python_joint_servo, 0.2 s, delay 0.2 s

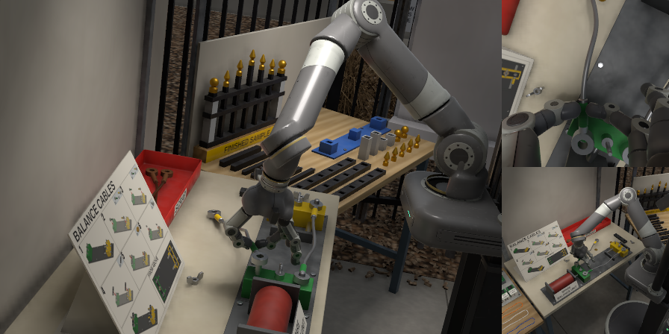R joints 16 46 60 113 -83 73 -139, 517 205 934, 12 -19 -97, -96 -28 -6, 6, tips 0 -19 158, 30 95 176, 0 10 159, -30 94 176. Torso joints 777. Camera 548 1756 1751, 0 -93 -38, -99 -5 13
arm.servo_j([0.273, 0.800, 1.054, 1.967, -1.445, 1.282, -2.427])
arm.gripper.move(0.006)
arm.move_thumb(0.000, -0.019, 0.158)
arm.move_index(0.030, 0.095, 0.176)
arm.move_middle(0.000, 0.010, 0.159)
arm.move_ring(-0.030, 0.094, 0.176)
torso.move(0.777)

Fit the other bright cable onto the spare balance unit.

arm.servo_j([0.252, 0.828, 1.021, 1.971, -1.471, 1.256, -2.391])
arm.gripper.move(0.000)
arm.move_thumb(0.000, -0.008, 0.151)
arm.move_middle(0.000, -0.008, 0.148)
arm.move_ring(-0.030, 0.095, 0.176)
